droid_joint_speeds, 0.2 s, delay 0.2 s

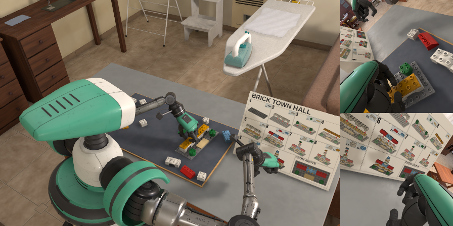R joints 72 65 -70 108 48 -68 59, 558 -290 102, 0 0 -100, 98 -21 0, 19, tips 17 23 106, 17 70 108, 6 43 74, -10 40 66, -21 39 60. L joints 46 30 -36 92 73 -81 -46, 508 90 50, 0 0 -100, -16 99 0, 5, tips 18 -31 106, 18 -61 107, 6 -43 74, -9 -40 66, -21 -39 60. Torso joints 241. Base. Camera -217 -744 1148, 46 61 -64, 75 -65 -8

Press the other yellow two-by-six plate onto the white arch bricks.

[0.00, 0.00, 0.00, 0.00, 0.00, 0.00, 0.00, 0.80, 0.000, 0.000, 0.000, 0.000, 0.000, 0.000, 0.000, 0.000, 0.000, 0.000, 0.000, 0.000, 0.000, 0.000, 0.000, -0.01, 0.00, 0.00, -0.02, 0.00, 0.01, -0.01, 0.95, 0.000, 0.000, 0.000, 0.000, 0.000, 0.000, 0.000, 0.000, 0.000, 0.000, 0.000, 0.000, 0.000, 0.000, 0.000, 0.000, 0.000, 0.000, 0.00]
